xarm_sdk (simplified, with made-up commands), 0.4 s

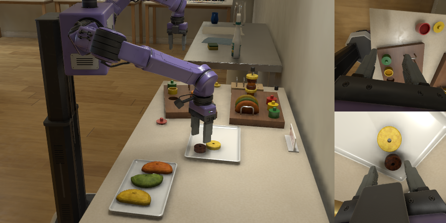R 482 -417 63, 0 0 -100, 50 -87 0, 60. L 426 276 217, 1 4 -100, 95 -30 0, 56. Base. Camera 339 -1600 649, 2 92 -39, 100 -2 1
right.set_servo_cartesian([482.0, -416.7, 63.1, -179.9, 0.1, 29.7])
right.set_gripper_position(543)
left.set_servo_cartesian([425.9, 275.8, 216.5, -179.9, -2.5, 72.6])
left.set_gripper_position(506)
base.move(0.0, 0.0, 0.0)

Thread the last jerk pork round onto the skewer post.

right.set_servo_cartesian([482.3, -424.7, 57.5, -179.8, 0.1, 27.1])
left.set_servo_cartesian([425.8, 276.1, 216.5, -179.9, -2.5, 72.6])
base.move(0.2, 0.0, 0.0)
